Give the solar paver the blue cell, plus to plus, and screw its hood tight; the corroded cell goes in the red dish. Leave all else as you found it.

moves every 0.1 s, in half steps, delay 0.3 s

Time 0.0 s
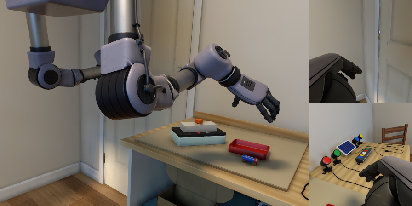C512 R575540437533576556586500449096t515488623i526605624m505606625r484606622l460602603e484522363 L435540587528578556569524431096t515512623i526395624m505394625r484394622l460398603e395528477

hold
B498503505
B491511518
B483521536
B475530552
B469535562
B467537565
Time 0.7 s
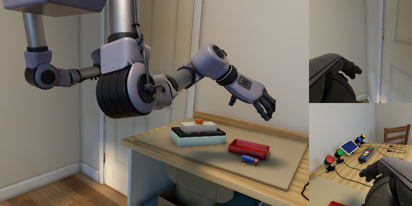C512 R572540442531576558588500452096t515488623i526605624m505606625r484606622l460602603e483522364 L427540587526578557571524434096t515512623i526395624m505394625r484394622l460398603e392528476

B469536563
B474531554
B480523541
B489513524
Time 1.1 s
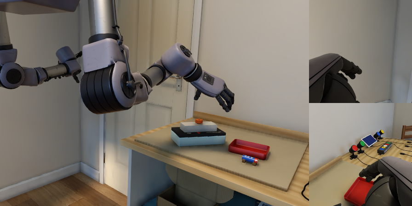C512 R546540466520576562595500469096t515488623i526605624m505606625r484606622l460602603e474522373 L376540583516578560582524448096t515512623i526395624m505394625r484394622l460398603e365528468

hold
hold
hold
hold
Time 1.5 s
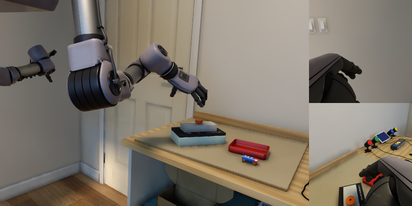C512 R529540478513576564598500479096t515488623i526605624m505606625r484606622l460602603e466522379 L348540576509578562587524456096t515512623i526395624m505394625r484394622l460398603e346528459

hold
hold
hold
hold
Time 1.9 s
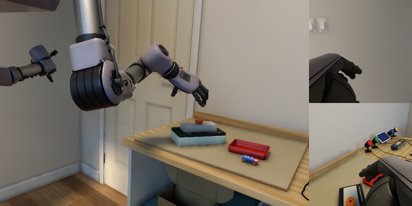C512 R530540478514576564598500479096t515488623i526605624m505606625r484606622l460602603e467522379 L349540577509578562587524456096t515512623i526395624m505394625r484394622l460398603e347528459

R503502503496502501500t500502501i500498501m500497500r500497500l500498501
R507504508492504501500t500511503i500494502r500495500l501496502
R509506512488504502500t500501500i500499500m500499500r500499500l500499500
R511506511488504502500t500501500i500498500m500497500r500498500l500499501
R512506510486506503500t500501500i500498500m500495500r500496500
R512504510484506504500t500505500i500499499l500498501
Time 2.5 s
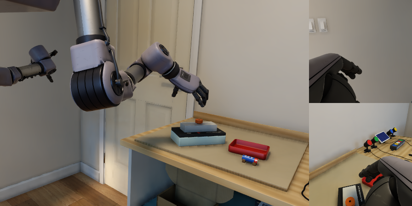C512 R531541478514577562597500478096t515491624i526603625m505604625r484603622l461600604e467523381 L349540577509578562587524456096t515512623i526395624m505394625r484394622l460398603e346528459

R511504513484506504500t500506500i500502499m500495500r500495500l501495502
R511506513482506505500i500502498m500495500r500495500l501494503
R512506515483508506500t500504500i500499498m500495500r500495500
R515504516483508506500t500505500i501506498m500495500r500495500l501495502
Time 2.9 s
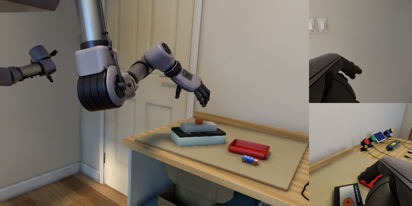C512 R533542480514584553597500474088t515495625i525596627m505600625r485599622l461599605e467525390 L349540577509578562587524457096t515512623i526395624m505394625r484394622l460398603e346528459

R514506514481508505500t500505500i501508499m500495500r500495500l500498501
R514506514481508505500t500512501i500495501m500497500l501497501
R512508515481508507500t501529498i498479501m500493499
R514508514481508507500t500501500i500498500m500498500r500498500l501494501
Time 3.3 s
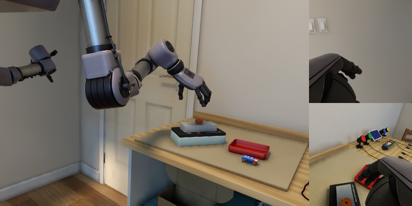C512 R536543483513590542595501469080t515501624i525596626m505594625r485593622l462592608e469526401 L349540577509578562587524457096t515512623i526395624m505394625r484394622l460398603e346528459

R514508514481508507500t500496499i500504498m500495500r500495500l501495501
R513508512481508507500t499491500i500504499m500495501l501495500
R511508513483506506500t500499500i499494499r500495500l501496500
R511508511483506506500t500503500i499491500m500495500r500495500l501496500
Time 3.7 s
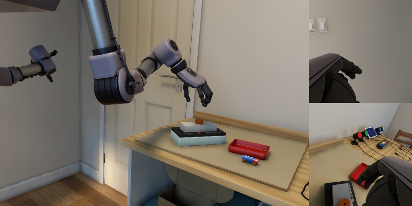C512 R538545485511595528593500463052t516520624i524587627m505587625r485590622l463588609e471526413 L349540577509578562587524457096t515512623i526395624m505394625r484394622l460398603e346528459

R510508509484508508500t500504500i499490500m500495500r500495500l501496500
R511510511486508508500t500504500i499489500m500495500r500495500l501496500
R510514509484506508500t500503500i500495500r500496500
R507518508480508510500t500502500i500496500
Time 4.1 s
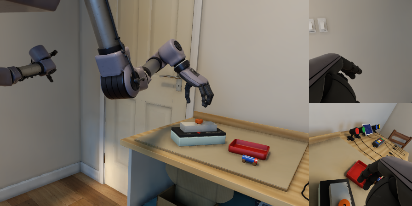C512 R541547487507599515591500459059t515512624i524588625m505582626r486584622l465582609e474524423 L349540577509578562587524456096t515512623i526395624m505394625r484394622l460398603e346528459

R505512507t500510498i500495499m500497499
R501504504494502502500t499500500i500499500m500500499
Rt500499500i500499500m500501500
hold
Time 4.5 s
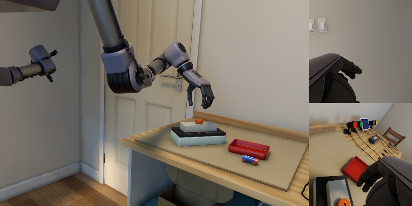C512 R543550489501600502589500453048t515515624i523579626m505578626r486578622l465578609e476521432 L349540577509578562587524456096t515512623i526395624m505394625r484394622l460398603e346528459

R500502500502504499500t500500501i500498500m500499500r500498500l500498500
R503516501500524500500t500507500i500497500
R504530500500550500500t500501500i500499500m500499500r500499500l500499500
R505538502500570500500t500501500r500497500l500498500
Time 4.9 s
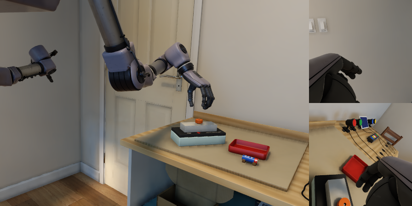C512 R543551489500600500588500453045t515517624i523577625m505578625r486578622l465578609e477520434 L349540577509578562587524456096t515512623i526395624m505394625r484394622l460398603e346528459

R504542500500580500500t501510498i500494499m500497500
R504540500500576500500t500501500i500499500m500499500r500499500l500499500
R504534500499564498500t500501500i500498500m500496500r500497500l501497500
R502530499499552498500t500500501i500497501m500494501r501494500l501494500
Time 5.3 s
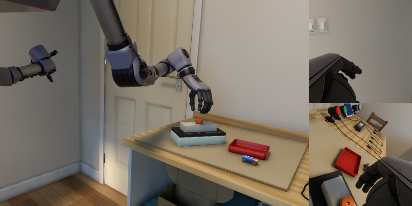C512 R543556489500600500569501428041t515520624i523575625m505577625r487576622l466576609e479517441 L349540577509578562587524457096t515512623i526395624m505394625r484394622l460398603e346528459

R499524498500540500500t500506500i499492500m500491500r501491500l502491500
R500512500500522500500t500509500i499489500m500489500r501490500l502490500
Rt500511500i499489500m500489500r501489500l502490500
R500500500t501507498i500496499m500499499r500496500l501496500
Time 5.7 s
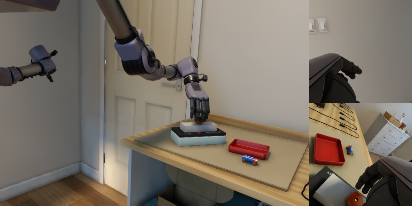C512 R544564489500600500527500404034t515523624i523572625m505572625r487572622l467572609e484508452 L349540577509578562587524456096t515512623i526395624m505394625r484394622l460398603e346528459

Rt502521493i499489496m500497497
Rt504533485i499483492m500493495
Rt503525490i499486495m500494497
R499500498500498500500t503521492i499486495
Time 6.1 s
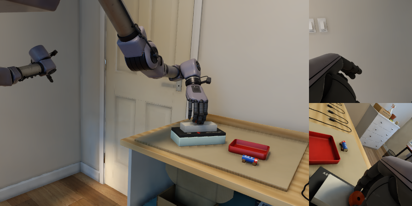C512 R544565489500600500517500401022t515528625i522565627m505565627r488560622l469561609e486506454 L349540577509578562587524456096t515512623i526395624m505394625r484394622l460398603e346528459

R501500497500484500500t503523491i499484495m500493497
R503500497500468500500t503527489i499483494m500492497
R503500497500448500500t504529488i499482494
R504500499500430500500t504531487m500491497
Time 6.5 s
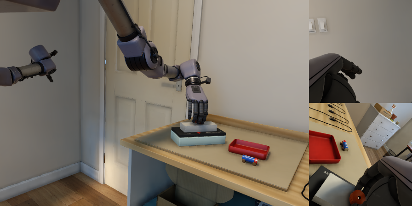C512 R544566489500600500518500402021t515530624i522566625m505566625r488562622l469562609e486506454 L349540577509578562587524456096t515512623i526395624m505394625r484394622l460398603e346528459

R504500499500410500500t505531487
R504500499500392500500
R503500497500384500500
R503500497502384499500t507531486
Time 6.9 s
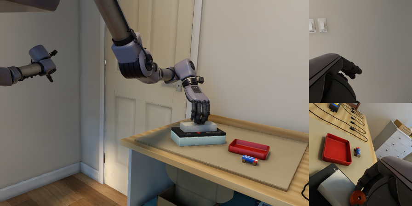C512 R544566489500600500550500414020t514530624i522565625m505566625r488562622l469562609e481513447 L349540577509578562587524456096t515512623i526395624m505394625r484394622l460398603e346528459

R504500499502384499500
R504500499501384497500
R504500500502382499500
R503500501502382499500
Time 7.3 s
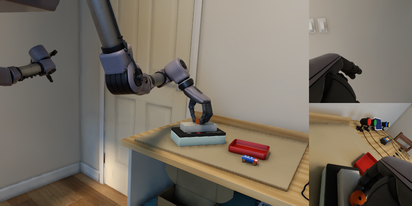C512 R544566489499600500597501476020t513530624i522565625m505565625r488562622l469562609e475523427 L349540577509578562587524456096t515512623i526395624m505394625r484394622l460398603e346528459

R503500501502384499500
R503500501503384501500
R503500501501384502500
R503500501501382502500
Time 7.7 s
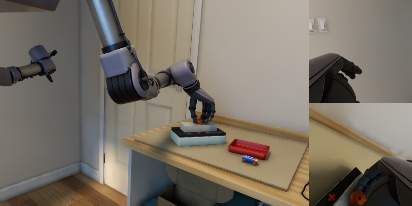C512 R544566489500600499583501556020t515529624i522565625m505565625r488562622l469562609e482523405 L349540576509578562587524456096t515512623i526395624m505394625r484394622l460398603e346528459

R501500502501386502500
R501500502501386504500
R501500502501384504500
R501500502501386502500
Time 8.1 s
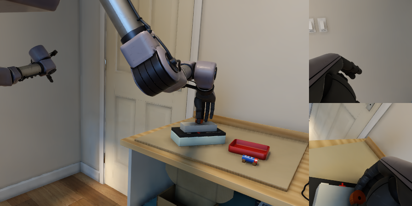C512 R544566488501600499513501599020t515530623i522565625m505565625r488562622l469562609e499513396 L349540576509578562587524456096t515512623i526395624m505394625r484394622l460398603e346528459

R501500502501384502500i498481493m500492497
R501500502501386502500
R498500501501396502500
R498500501498404501500t505529488
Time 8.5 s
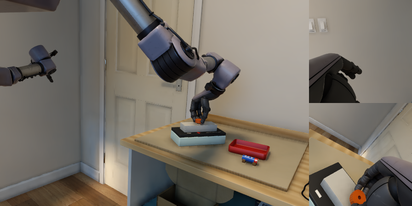C512 R544566488501600499435501576020t515530623i522566625m505565625r488562622l469562609e509506413 L349540577509578562587524457096t515512623i526395624m505394625r484394622l460398603e346528459

R498500501497422499500t503517495i499489497m500495499
R498500501497442499500t500502500i500499500m500499500
R497500499498468501500t499500500i500501500m500501500r500501500l500501500
R497500499498484501500t500500499
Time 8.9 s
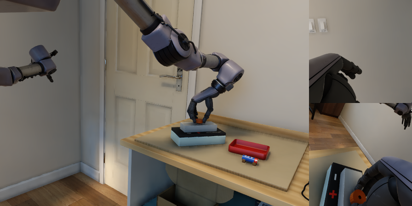C512 R545566489500600501401500511020t515531623i522566625m505566625r488562622l469562609e508496443 L349540577509578562587524457096t515512623i526395624m505394625r484394622l460398603e346528459

R497500499t500501499i500501500m500501500r500502500l500502500
Rt500500499i500501500m500501500r500502500
Rt501498500i500505500m500505500r500505500l499505500
Rt501495500i500504500r499508500l498507500
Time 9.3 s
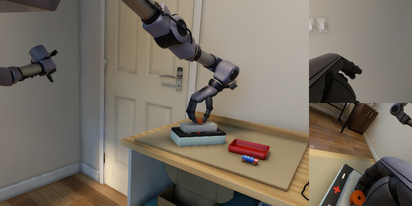C512 R544566489500600501401500483024t515528624i522568625m505567625r488562622l469563609e508485457 L349540577509578562587524457096t515512623i526395624m505394625r484394622l460398603e346528459

R500500500500502500500t500495501i500502500m500503500l498507500e500510494
R500500500500516500500e499540464
R500502500499534498500t499499501
R499502496499544498500
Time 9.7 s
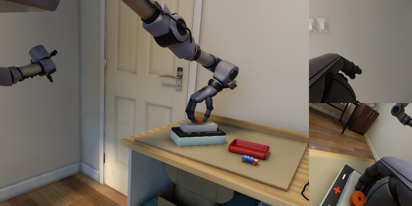C512 R544566488500600500402500482031t516525623i523571625m505571625r487567622l468568610e508484457 L349540577509578562587524456096t515512623i526395624m505394625r484394622l460398603e346528459

R499500498500546500500t500501500
R500500500503548501500
R502500499502568499500
R502502499500598500500
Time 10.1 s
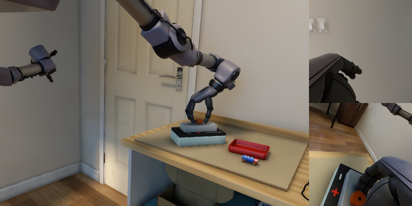C512 R544566488501600500400501502035t515522624i523571625m505572625r487571622l467572609e508495447 L349540577509578562587524456096t515512623i526395624m505394625r484394622l460398603e346528459

R499500498501616502500
R498500501503622501500
R496500501504620499500
R496500501504616499500
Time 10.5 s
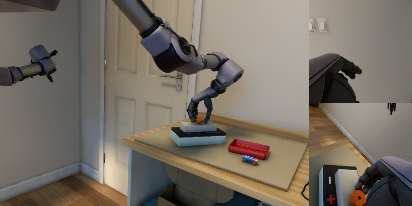C512 R544566489501600499414502551034t515522624i523571625m505572625r487571622l467572609e509504426 L349540577509578562587524456096t515512623i526395624m505394625r484394622l460398603e346528459

R499498503504610499500
R500498504504612499500
R501498504504604499500t500503500i500497500m500498500r500497500l501497500
R501500502503570497500t500506500i499494500m500494500r501493500l501494500
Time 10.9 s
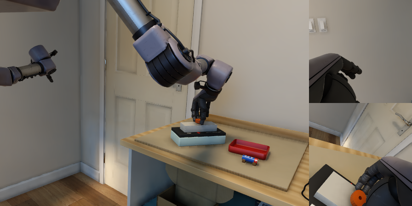C512 R544566488500600498484502599034t515522624i523571625m505572625r487571622l467572609e504510399 L349540577509578562587524456096t515512623i526395624m505394625r484394622l460398603e346528459

R503500501501522497500t500509500i499491500m500491500r500494500l502491500
R502500499499454498500t500504500i500495500m500495500r501494500l501495500
R504500499497406499500t500499500i500495500m500501500r500495500l501495500
R503500497500388500500t500506498i500497499m500499499r500495500
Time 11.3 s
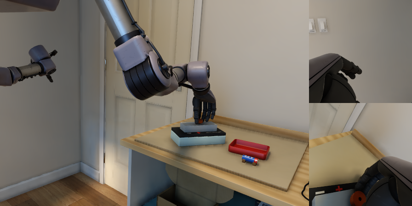C512 R544566489499600500550500586029t515525624i522568625m505570625r487569622l467569610e492518397 L349540577509578562587524456096t515512623i526395624m505394625r484394622l460398603e346528459

R501500497501386502500t501514496i499493498m500497499
R501500497500384500500t501520494i499490496m500495498
R502498499500380500500t501518495
R502498499501378502500i499488496m500494498l500499500
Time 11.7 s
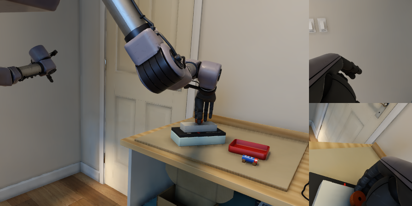C512 R544566489500600499500501600024t515526625i522565626m505566625r488561622l469562610e502511397 L349540577509578562587524456096t515512623i526395624m505394625r484394622l460398603e346528459

R503498501501380502500
R501498502498388501500
R501498502498398501500
R498496501498416501500t501509498i499493499m500496499
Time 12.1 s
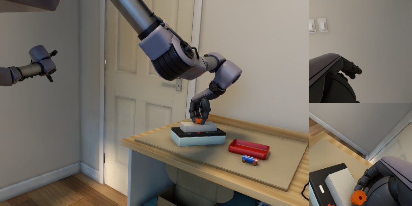C512 R544566488501600500424501565021t515530624i522565625m505566625r488560622l469561610e509505418 L349540577509578562587524457096t515512623i526395624m505394625r484394622l460398603e346528459

R498496501498442501500t500501500i500499500m500499500
R498498501498476501500t500499500i500501500m500501500r500501500l500501500
R498498501497520499500
R499500498497550499500i500501500m500502500r500502500l500502500
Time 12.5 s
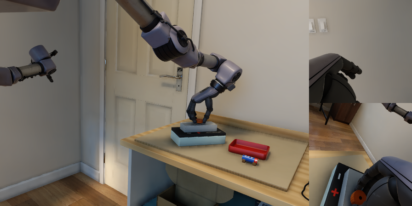C512 R544566488500600501400500498022t515529624i522565625m505567625r488560622l469560610e508494447 L349540577509578562587524457096t515512623i526395624m505394625r484394622l460398603e346528459

R497500499500560500500t500500499i500501500m500502500r500502500l500502500
R500500500500576500500t500497500i500504500m500505500r500505500l499505500
R500500500500600500500t501496500i500504500m500503500
R497500499502616499500m500501500
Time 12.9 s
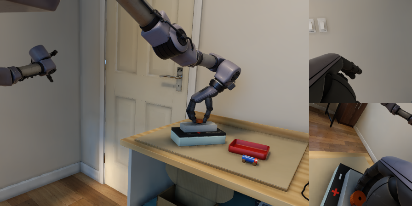C512 R544566488500600500400500505025t514527624i522567626m505568625r488561622l469561610e508495446 L349540577509578562587524456096t515512623i526395624m505394625r484394622l460398603e346528459

R497500499503622501500r500504500l499504500
R496500501503620501500t500499500r499506500l499506500
R497500503504618500500
R497500503504612499500m500501500
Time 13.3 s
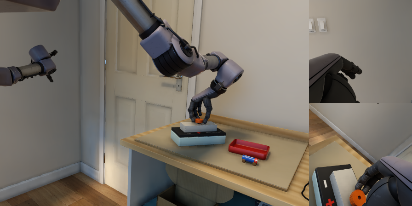C512 R544566488501600498426502567033t515524624i523571626m505571625r488566622l468566610e509505418 L349540577509578562587524456096t515512623i526395624m505394625r484394622l460398603e346528459

R499500503504614499500
R501498504503618497500
R501500504501622497500
R501500504499622498500
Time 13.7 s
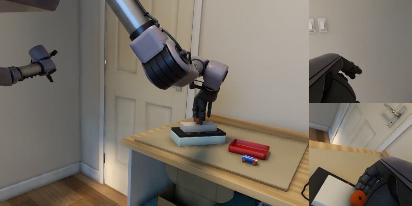C512 R544566488499600499500501600033t515523624i523571626m505571625r487571622l467572610e502511397 L349540577509578562587524456096t515512623i526395624m505394625r484394622l460398603e346528459

R503500501499622498500
R503498501499624496500
R501498502499620496500
R501498504499622496500
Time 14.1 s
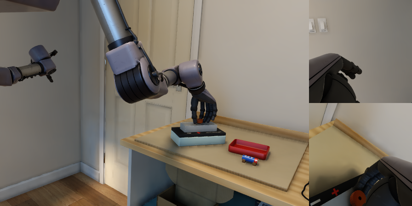C512 R544566489498600500577501564034t515523624i523571626m505572625r487571622l467572610e484522403 L349540577509578562587524457096t515512623i526395624m505394625r484394622l460398603e346528459

R501500502497624499500
R501498502497622499500
R502498499497624499500
R500496500496610500500t500502500i500496499m500498500r500497500l500498500
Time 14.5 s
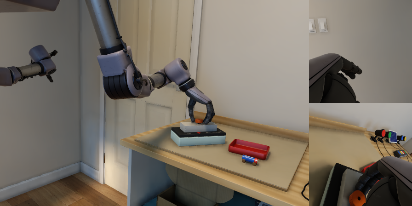C512 R544566489499600501598501480034t515523624i523571626m505572625r487572622l467572610e475523425 L349540577509578562587524457096t515512623i526395624m505394625r484394622l460398603e346528459

R500496500496578501500t500506500i499493499m500494500r501493500l501495500
R500498500498526501500t500509500m500491500r501494500l502491500
R499502498500458500500t500504500i500496500m500495500r501494500l501495500
R498502501500404500500t500498500i500501500m500495500r500495500l501495500
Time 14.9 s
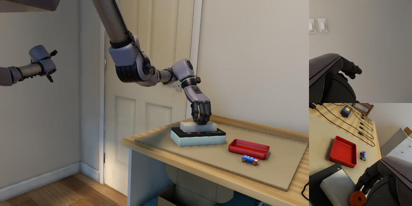C512 R544566489500600501548501412033t515523624i523570626m505571625r487571622l467572610e481513447 L349540577509578562587524457096t515512623i526395624m505394625r484394622l460398603e346528459

R497502499498382501500t500505499i500499500m500498499l501497500
R498500501500376500500t501513497i500495499m500498499
R500498500502378499500t501521494i499491498m500497498
R500498500501376497500t501519494m500496498
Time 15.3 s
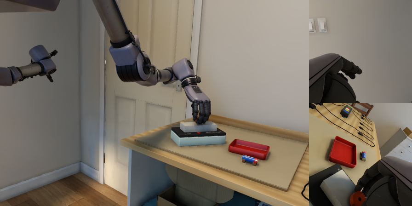C512 R544566489500600501564501423024t515526625i522565625m505565626r488563622l468564610e479516443 L349540577509578562587524456096t515512623i526395624m505394625r484394622l460398603e346528459

R502498499501376497500i499490497m500493498r500498500l500499500
R502498499502378499500
R502498499500376500500
R500498500500376500500t502518495m500494498
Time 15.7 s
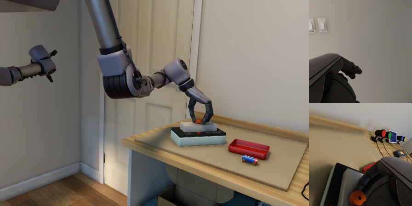C512 R544566489499600500600501503021t515529624i522565625m505565625r488561622l469562610e475524419 L349540577509578562587524456096t515512623i526395624m505394625r484394622l460398603e346528459

R500498500503380501500
R502500499503384503500
R502500499501386502500
R500498500501386502500
